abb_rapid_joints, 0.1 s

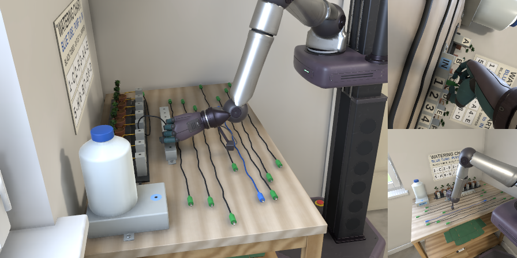R joints -39 68 -7 90 50 -54 -88, 654 206 910, 66 -65 -38, 72 70 4, 9, tips 15 30 106, 17 65 108, 6 44 65, -10 42 57, -22 41 51. Torso joints 772. Base. Camera 681 1355 1493, -9 -89 -44, -99 13 -5
MoveAbsJ [-39.1,67.6,-6.7,90.1,49.9,-54.0,-87.7], vmax, fine, tool0;
g_MoveTo 9.4;
Set_thumb [15.4,30.2,106.2];
Set_index [17.5,65.0,108.3];
Set_middle [6.3,44.2,64.7];
Set_ring [-10.2,42.3,56.6];
Set_little [-22.0,41.3,51.0];
Set_torso [772.2];
Set_base [0.0,0.0,0.0];

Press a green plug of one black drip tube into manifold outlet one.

MoveAbsJ [-40.2,67.3,-6.2,90.5,51.1,-54.6,-88.4], vmax, fine, tool0;
g_MoveTo 13.8;
Set_thumb [17.3,25.5,106.2];
Set_index [16.9,66.7,107.8];
Set_middle [6.3,43.2,71.8];
Set_ring [-10.2,41.2,62.3];
Set_little [-21.4,39.3,56.3];
